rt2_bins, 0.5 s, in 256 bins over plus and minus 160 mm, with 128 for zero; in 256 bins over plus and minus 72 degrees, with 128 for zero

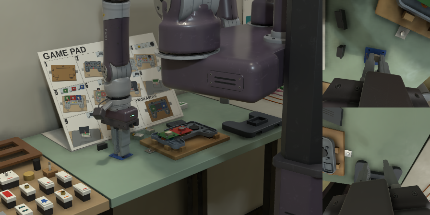R 264 -305 81, 0 0 -100, 19 -98 0, 34. L 364 81 21, 0 1 -100, -100 3 0, 13. Base. Camera -493 961 546, 60 -74 -32, -78 -62 -4

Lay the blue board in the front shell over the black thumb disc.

0 128 128 128 128 128 128 163 121 109 155 128 128 126 233 128 128 128
